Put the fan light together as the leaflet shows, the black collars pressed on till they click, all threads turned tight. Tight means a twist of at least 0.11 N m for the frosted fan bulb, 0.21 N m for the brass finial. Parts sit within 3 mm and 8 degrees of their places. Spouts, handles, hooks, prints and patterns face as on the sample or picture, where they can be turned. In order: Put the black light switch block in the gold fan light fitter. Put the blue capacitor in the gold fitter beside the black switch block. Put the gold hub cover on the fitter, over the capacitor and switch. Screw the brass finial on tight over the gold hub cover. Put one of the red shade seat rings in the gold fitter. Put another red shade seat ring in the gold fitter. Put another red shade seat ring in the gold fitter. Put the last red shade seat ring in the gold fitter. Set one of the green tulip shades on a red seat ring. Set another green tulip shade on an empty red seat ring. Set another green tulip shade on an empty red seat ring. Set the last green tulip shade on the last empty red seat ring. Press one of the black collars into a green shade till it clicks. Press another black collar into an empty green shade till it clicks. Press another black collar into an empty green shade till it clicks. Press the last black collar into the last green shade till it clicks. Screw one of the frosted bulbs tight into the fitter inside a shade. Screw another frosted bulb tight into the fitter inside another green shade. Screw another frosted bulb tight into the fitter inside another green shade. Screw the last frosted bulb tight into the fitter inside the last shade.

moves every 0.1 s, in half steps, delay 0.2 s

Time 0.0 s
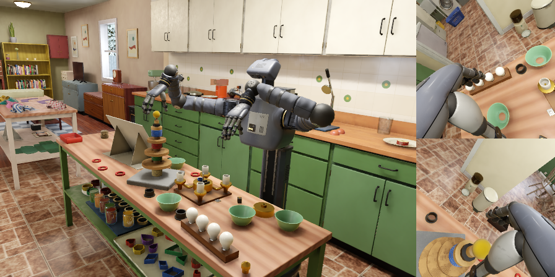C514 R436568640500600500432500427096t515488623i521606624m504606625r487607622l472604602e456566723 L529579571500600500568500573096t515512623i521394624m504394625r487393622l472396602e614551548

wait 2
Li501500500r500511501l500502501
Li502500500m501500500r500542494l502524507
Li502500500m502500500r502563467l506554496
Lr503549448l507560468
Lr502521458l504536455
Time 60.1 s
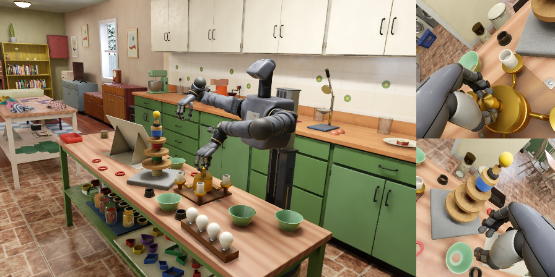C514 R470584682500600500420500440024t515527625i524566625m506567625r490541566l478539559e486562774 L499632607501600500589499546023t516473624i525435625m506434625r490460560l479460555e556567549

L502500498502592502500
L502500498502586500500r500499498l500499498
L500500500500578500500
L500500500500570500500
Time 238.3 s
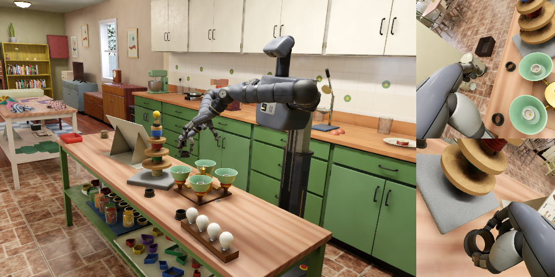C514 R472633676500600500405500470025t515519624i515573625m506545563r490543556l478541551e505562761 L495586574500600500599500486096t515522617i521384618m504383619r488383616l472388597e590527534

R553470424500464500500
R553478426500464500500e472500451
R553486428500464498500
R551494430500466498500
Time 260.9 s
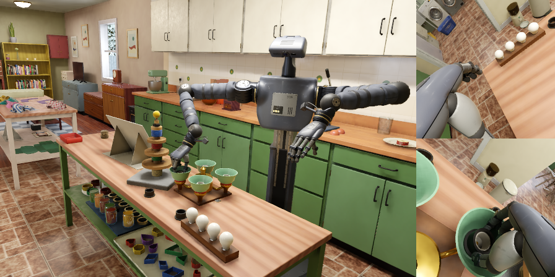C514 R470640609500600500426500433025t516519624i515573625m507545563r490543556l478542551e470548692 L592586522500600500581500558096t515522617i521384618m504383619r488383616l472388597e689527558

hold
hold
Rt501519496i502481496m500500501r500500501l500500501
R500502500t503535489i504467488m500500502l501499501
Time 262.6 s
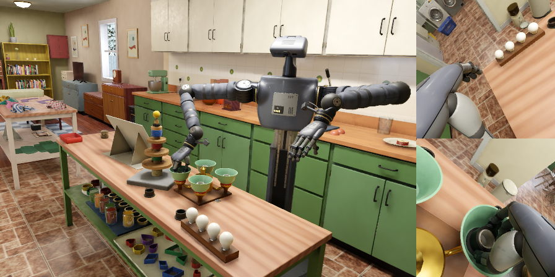C514 R471641609499600499426499433021t514523623i515575624m507545563r489542556l478542551e470550691 L593585523500600500581500558096t515522617i521384618m504383619r488383616l472388597e688527558

R494512498 L490502496
R494506498 L492502496
R494500498
R494498496
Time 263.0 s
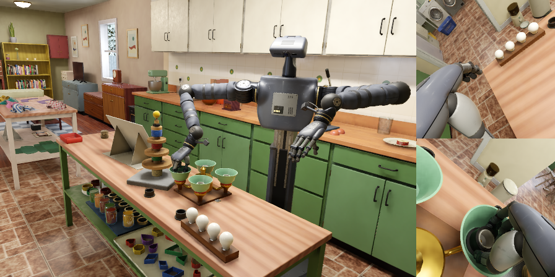C514 R471641609500600499426499433021t514524624i515575624m507545563r489542556l478542551e470549691 L592585522500600500581500558096t515522617i521384618m504383619r488383616l472388597e689527558

R494496496
hold
R496496496
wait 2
R500500500
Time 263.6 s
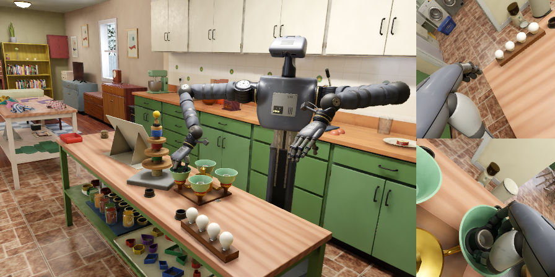C514 R470641609500600500426500432021t515523624i515575624m507545563r489542556l478542551e470549692 L592585522500600500581500558096t515522617i521384618m504383619r488383616l472388597e689527558

hold
hold
hold
R500500500
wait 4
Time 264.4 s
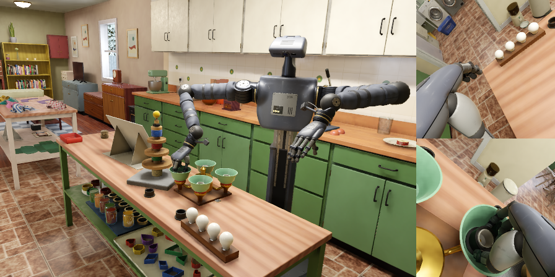C514 R471641609500600499426499433021t515524624i515576624m507545563r489542556l478542551e470549692 L592585522500600500581500558096t515522617i521384618m504383619r488383616l472388597e689527558

R498498498t502526492i503471493
R496496496t500499500i500499500
R494494496t500499500i500502500
Rt500499499i500504500
Rt500500499i500505500
Rt500500499
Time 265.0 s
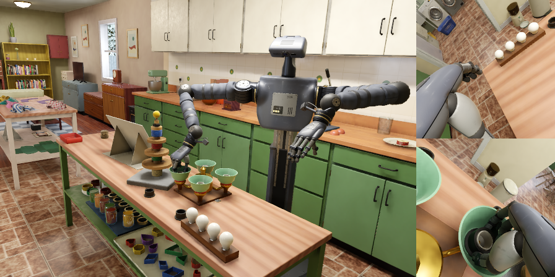C514 R470640609500600500426500432026t515519624i515577624m507545563r489542556l478542551e470549692 L592586522500600500581500558096t515522617i521384618m504383619r488383616l472388597e689527558

Ri500505500
R500500498
Ri500506500
R500498498
Ri500506500
Ri500506500
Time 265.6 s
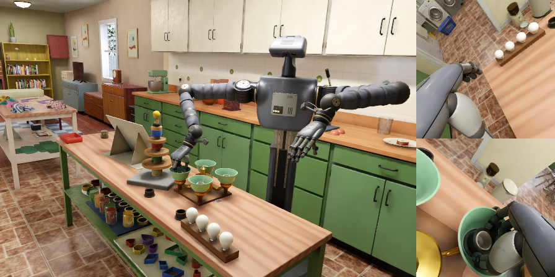C514 R470640609500600500426499433028t515519623i515579624m507545563r489542556l478542551e470549692 L592585522500600500581500558096t515522617i521384618m504383619r488383616l472388597e689527558

R500494498t500501501i500500501m500499511r501498510l501497509
R500484498t500505501i500494501m500499510r501498509l501497508
R498474498t501510499i501489500m500500504r500499504l500499503
R498466500t500498500i500498500m500500503r500500502l500500502
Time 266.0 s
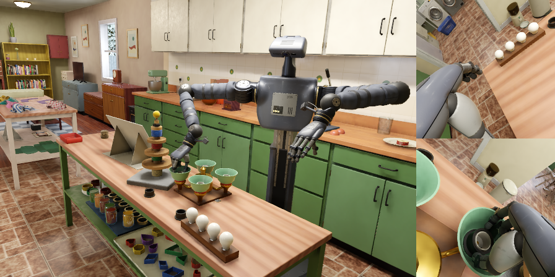C514 R470639609500600500426499432029t515518624i515580625m507543569r490541562l479540556e470548692 L592585522500600500581500558096t515522617i521384618m504383619r488383616l472388597e689527558

R490460498500502500500t500490500i500508500r500500502
R476458493502508500500t499488501
R453460484502516500500t500494500
R431468477500520500500
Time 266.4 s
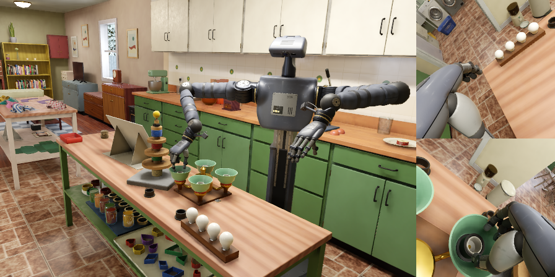C514 R468631608500600500425499433031t515515624i515579625m507543574r490540565l479539559e471546695 L592585522500600500581500558096t515522617i521384618m504383619r488383616l472388597e689527558

R417480469500520500500
R410494464500520500500
R414516461500518500500
R424542463500518500500
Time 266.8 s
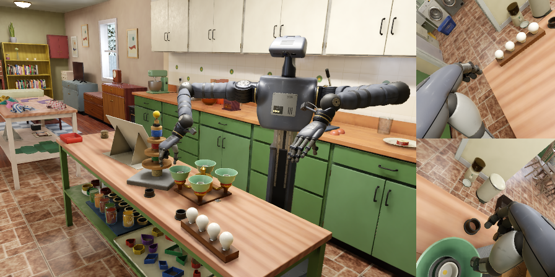C514 R453626603500600500417500444036t515511624i515582625m507543575r490540566l479539560e470546693 L592585522500600500581500558096t515522617i521384618m504383619r488383616l472388597e689527558

R441562470500516502500
R457576476500514502500
R471578485500512502500
R482570491500510502500e502526458
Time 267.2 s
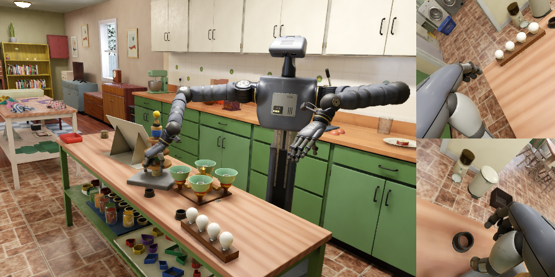C514 R438635596500600501411500455036t515511624i515582625m507543575r490540566l479539560e468552681 L592586522500600500581500558096t515522617i521384618m504383619r488383616l472388597e689527558

R490554496e503520470
R496536498500504500500e503516482
R500522502e502508490
R500508500
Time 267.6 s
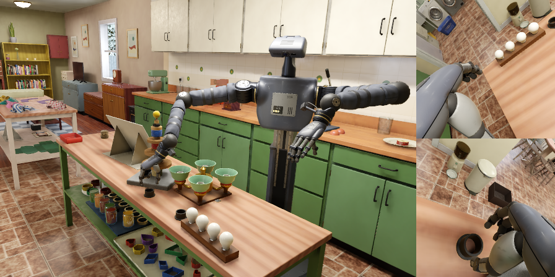C514 R434649594500600501408500461036t515511624i515582625m507543575r490540566l479539560e469558672 L592585522500600500581500558096t515522617i521384618m504383619r488383616l472388597e689527558

hold
hold
hold
R500508500
R500518500
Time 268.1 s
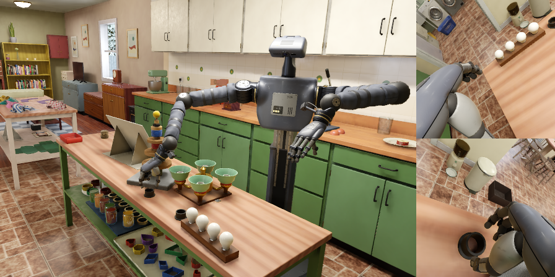C514 R434651594500600501408500462036t515511624i515582625m507543575r490540566l479539560e469559671 L592586522500600500581500558096t515522617i521384618m504383619r488383616l472388597e689527558

R500526500
R500528500t500506500i500496500
R500524500t500507500i500495500
R500518500i500495500
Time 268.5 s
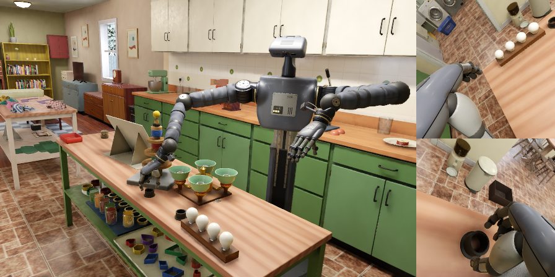C514 R434655594500600501408500462036t515512624i515582625m507543575r490540566l479539560e469560669 L592585522500600500581500558096t515522617i521384618m504383619r488383616l472388597e689527558

Rt500504500i500495500
R500504500t500503500i500496500
Rt500499500i500501500
Rt500504500i500496500m500500499
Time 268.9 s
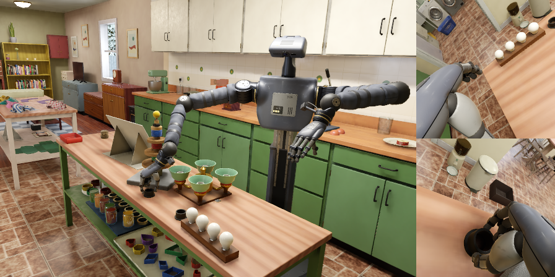C514 R434658594500600501408500462026t515518624i515576625m507543575r490540566l479539560e470562668 L592585522500600500581500558096t515522617i521384618m504383619r488383616l472388597e689527558

Rt501510499i501491499m500500497r500500497l500500498
Rt501514498i501486498l501500497
Rt501513497m500500497r500500497
Rt501515497i501485497m500500497r500500497l501501497
Rm500500497r500500497
Rm500500497r500500497l500500498
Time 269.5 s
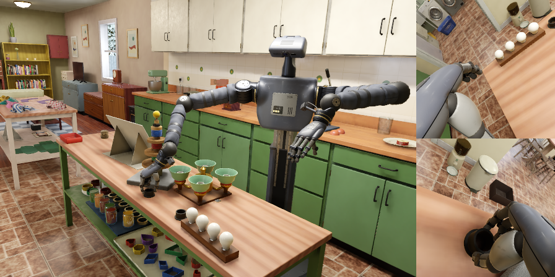C514 R434658594500600501408500461024t515520624i515574625m507543571r490540563l479539557e470562667 L592586522500600500581500558096t515522617i521384618m504383619r488383616l472388597e689527558

Rm500500497r500500497l500500498
hold
R500502502i502485497m500500497r500501498l500501498
hold
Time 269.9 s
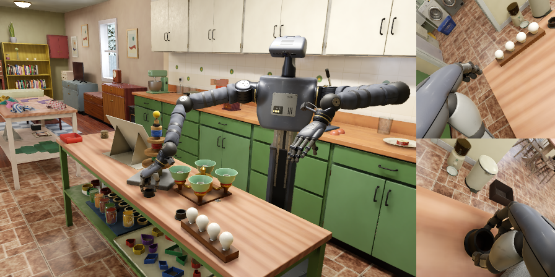C514 R434658594500600501408500462024t515520624i515574625m507543567r490540559l479540554e470562668 L592586522500600500581500558096t515522617i521384618m504383619r488383616l472388597e689527558

hold
R502502500t500515497m500501498r499501499l500501499
hold
hold
R500490500m500501499r500501499
